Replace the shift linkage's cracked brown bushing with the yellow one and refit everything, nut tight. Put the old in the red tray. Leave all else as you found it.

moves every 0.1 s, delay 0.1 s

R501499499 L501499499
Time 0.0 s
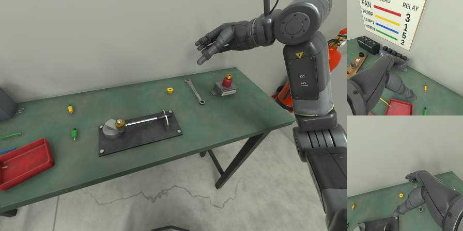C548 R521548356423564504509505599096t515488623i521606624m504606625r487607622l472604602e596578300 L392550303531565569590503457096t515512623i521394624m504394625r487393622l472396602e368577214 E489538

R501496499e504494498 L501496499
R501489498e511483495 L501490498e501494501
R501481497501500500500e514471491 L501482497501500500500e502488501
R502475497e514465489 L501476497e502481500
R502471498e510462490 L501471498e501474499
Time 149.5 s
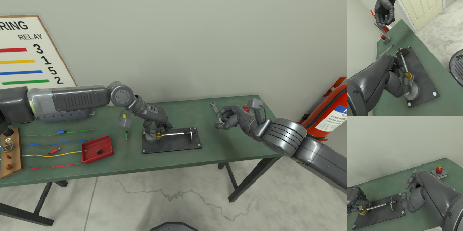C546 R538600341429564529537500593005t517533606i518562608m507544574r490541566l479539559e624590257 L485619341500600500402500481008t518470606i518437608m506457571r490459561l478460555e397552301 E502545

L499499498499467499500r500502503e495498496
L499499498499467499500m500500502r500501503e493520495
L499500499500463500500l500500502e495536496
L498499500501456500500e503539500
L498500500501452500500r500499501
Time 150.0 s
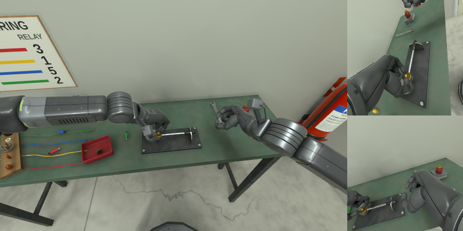C546 R538600341429564529537500593005t517533606i518562608m507544574r490541566l479539559e624590257 L485619340500600500431500427008t518470606i518437608m506457574r490461564l478461558e394555299 E502545

L499498500500449500500r500499501l501500501
L500498500500449501500r500499501
L500499499500449501500e541507523
L500500498500463501500
L499500499500482501500
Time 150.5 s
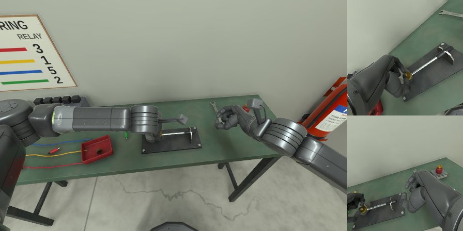C546 R538600340429564529537500593005t517533606i518562608m507544574r490541566l479539559e624590257 L484619340501600501512501401008t518470606i518437608m506457574r490460566l479461559e406565306 E502545

hold
L498499499
hold
hold
L500499499500501500500t500499500i500501500
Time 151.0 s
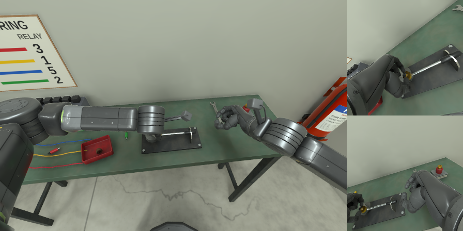C546 R538600340429564529537500593005t517533606i518562608m507544574r490541566l479539559e624590257 L484619340500600500521500402008t518470606i518437608m506457574r490460566l479461559e410565308 E502545

Lt500495500i500505500
L499499500500502500500
L499499500500503500500i500505500
L499500499500504500500t500499500i500499500
L499499499500505500500t501494496i502508495m500500498r500500499l500500499e496494499
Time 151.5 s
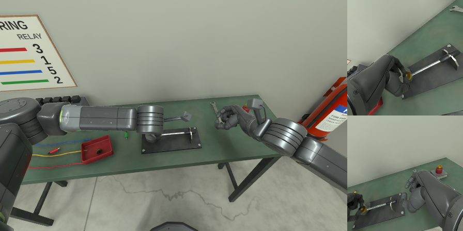C546 R538600340429564529537500593005t517533606i518562608m507544574r490541566l479539559e624590257 L484619340500600500517500402002t518466607i518441608m507457574r490460566l479461559e410565307 E502545

L499499499500507500500t502485491i504516490m500500497r500500497l500500497e494495498
L499499500500512500500t503479486i505522485m500500497
L500499500500527500500t502481487i504520486m500500497r500500497
L500499500500543499500t502480488i504520487m500500497r500500497l501499498e467489482
L500498500500552499500t502482490i504518489m500500497l501499498
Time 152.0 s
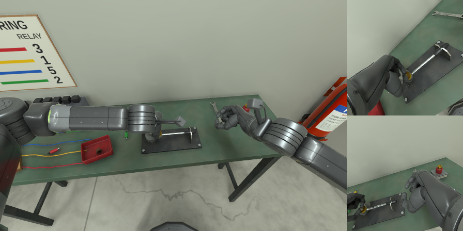C546 R538600340429564529537500593005t517533606i518562608m507544574r490541566l479539559e624590257 L484619340499600500487500401000t518464605i519443607m507457571r491460562l479461556e405563305 E502545

L500499500500553499500t502483491i503517490m500500497r499500497l500499498e475481484
L501499500500548499500t502485492i503516491m500500497r499500497l500500498
L501499500501540499500t502488493i503514492m500500497l500500498
L501499500500536499500t501489494i502512493m500500497r500499498l500500498
L501499500500536500500t501490495i502511494m500500497r500499498l500499498
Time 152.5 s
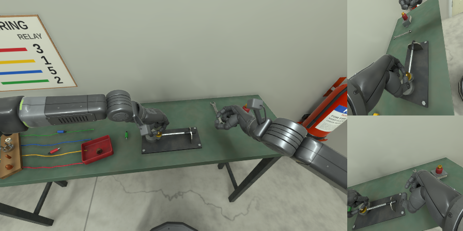C546 R538600341429564529537500593005t517533606i518562608m507544574r490541566l479539559e624590257 L485619341500600500418500442000t518465606i519443608m507457566r490460558l479460553e394555298 E502545

L501499499500536500500t501491496i501510495m500499498e508501506
L502499499501537499500t502492496i498509495r500499499
L501499499501541499500t502492496i501508496m500499499r500498499e516512511
L501500499500545500500t501493496i501507496
L501499498500549500500t501493497
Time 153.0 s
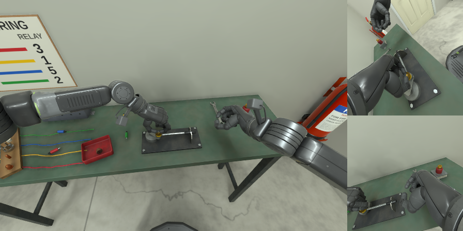C546 R538600340429564529537500593005t517533606i518562608m507544574r490541566l479539559e624590257 L485619341501600500400501507001t518465606i518443608m507455563r490458556l478459551e398557301 E502545

L501499498500552500500e540509521
L501500497500555500500
L501500497500555501500
L500500497500555501500t500492496e552499518
L500499497500554501500
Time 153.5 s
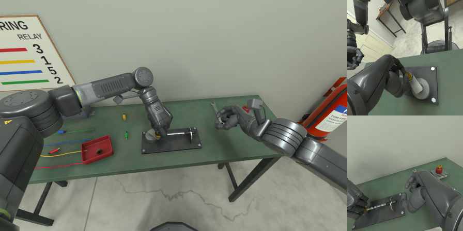C546 R538600341429564529537500593005t517533606i518562608m507544574r490541566l479539559e624590257 L486619340501600500445501584002t519466606i519443608m507455563r490457556l478459551e417562311 E502545

L500499497500539501500t500491496i502508496
L500499497500519502500
Li502509495
hold
hold
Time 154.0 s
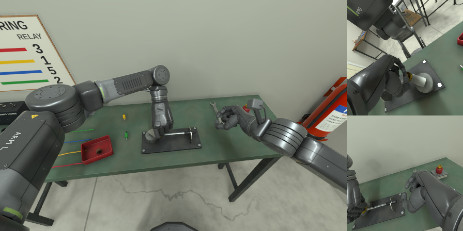C546 R538600340429564529537500593005t517533606i518562608m507544574r490541566l479539559e624590257 L486619340501600499487501599001t519466606i520443608m507455563r490457556l478459551e431561314 E502545

L500499498500497501500t500494497i500505497
L500499498500493501500t500499499i500501499
L499499499501483500500t500501500i500499500e486499498
L499499499501473500500t500502500i500499500
L499500499500461501500t500502500i500498500
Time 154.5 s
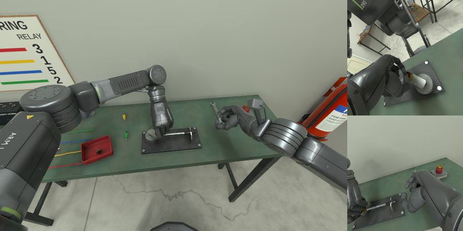C546 R538600340429564529537500593005t517533606i518562608m507544574r490541566l479539559e624590257 L486619340501600500471501596003t519467606i520442608m507455563r490457556l478459551e428561314 E502545

L499500499499453501500t500503500i500498500e459503487
L498499500500449500500t500503500i500497500
L497499500500448500500t500503500e453495480
L497499499500448500500
L497499499500449500500i500498500m500500502r500501501l500501501
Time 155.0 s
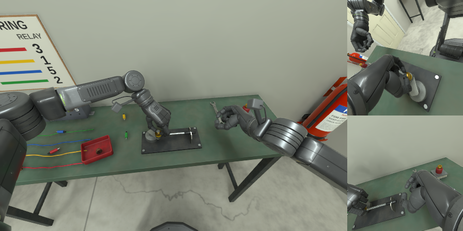C546 R538600340429564529537500593005t517533606i518562608m507544574r490541566l479539559e624590257 L486619340500600499409500542009t519471606i519439608m507455563r490457556l478459551e408561307 E502545

L498499499500454500500t500498500i499498500m500501506r500503503l500501504e471482483
L499498500501460499500t499498500r500502506l500501503e482475489
L499498500501463499500t499498500i499499500m500500506r500501504l501501506
L499499499500465500500i499500500m500500506r500500503
L499500498499466500500r500500502l501501504e495499496
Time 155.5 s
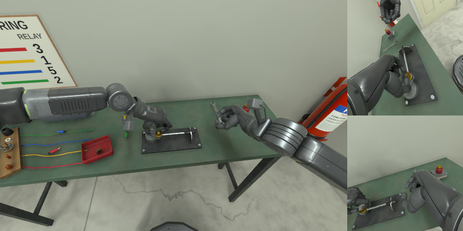C546 R538600341429564529537500593005t517533606i518562608m507544574r490541566l479539559e624590257 L485619341500600500405500468009t518470606i518437608m507456570r490460561l479460556e395552300 E502545

L499500498499465500500r500500502l500500502e495519496
L498500499500460500500r500500502e496536496
L498499500501456500500m500500501r500500502l500500501
L499498500501451500500r500500502
L500498500500449500500r500500502
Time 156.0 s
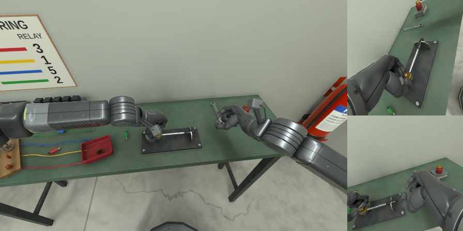C546 R538600340429564529537500593005t517533606i518562608m507544574r490541566l479539559e624590257 L484619340500600500447500415008t518470606i518437608m507456574r490460565l479461559e395560299 E502545

L500499499500448500500
L500499499500450501500e540507522
L500499499500466501500
L499499499
L498500498500497501500
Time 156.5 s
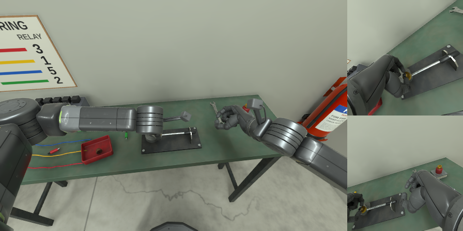C546 R538600340429564529537500593005t517533606i518562608m507544574r490541566l479539559e623590257 L484619340501600501520500402008t518470606i518437608m507456574r490460566l479461560e409565307 E502545

hold
hold
L500499500500501500500t500495500i501505500
hold
L499499500500502500500i501505500
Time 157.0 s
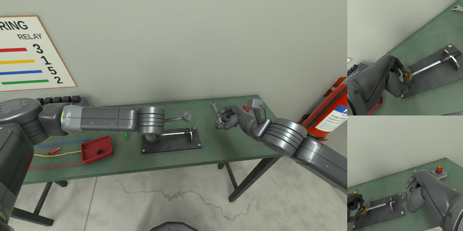C546 R538600341429564529537500593005t517533606i518562608m507544574r490541566l479539559e624590257 L484619340500600501520501402005t518467606i518439608m507456574r490460566l479461560e410566308 E502545

L499499499500503500500t500499500i500500499
L499499499500504500500t501494496i501508495m500500499r500500499l500500499
L499500499500505500500t502485490i503516489m500500497r500500497l500500497
L499499499500507500500t503479486i505522485l501500497
L500499499500512500500t502480487m500500497r500500497e490494496
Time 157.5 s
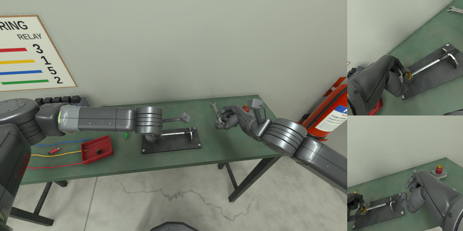C546 R538600340429564529537500593005t517533606i518562608m507544574r490541566l479539559e624590257 L484619340500600501514501401001t519464605i518442607m507456572r490460564l479461558e409565307 E502545

L500499500500528500500t502480487m500500497r500500497l501499498
L500498500500543500500t501481489i504520488m500500497l501500498
L500498500500552499500t502482490i504518489m500500497r500500497l500500498e466486480
L500499500500553499500t502484490i504517489m500500497r500500497l500500498e474479484
L500499500500548499500t502485491i503516490m500500497l500500498
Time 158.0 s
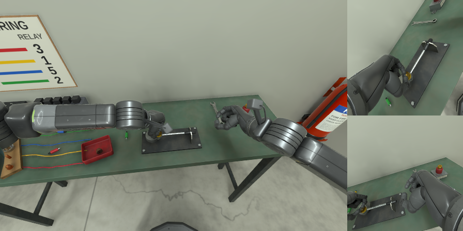C546 R538600341429564529537500593005t517533606i518562608m507544574r490541566l479539559e624590257 L485619341500600500451500413000t517464605i519443607m507456568r490460560l479461555e398561301 E502545

L501499500500540499500t502487493i503514492m500500497r500499497l500499498
L501499500500536500500t502489494i503513493m500500497l500499498
L501499500501536500500t502489494i502512493m500499498
L501499500501536500500t501490495i502511494m500499498r499499499l500499499
L501499499500538499500t501490495i502510494e511508508
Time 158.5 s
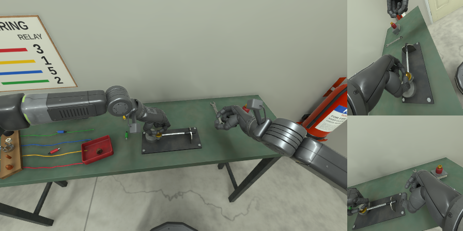C546 R538600341429564529537500593005t517533606i518562608m507544574r490541566l479539559e624590257 L485620341500600500406500465001t518465606i519443608m507456563r491459557l479459552e394555299 E502545

L501499499500541500500t501491495i501510495r499498499l500499499
L501499499500545500500i502509495
L501499498500549500500t501491496e531512518
L501499498500552500500
L501499497500554500500t500492496i501508495
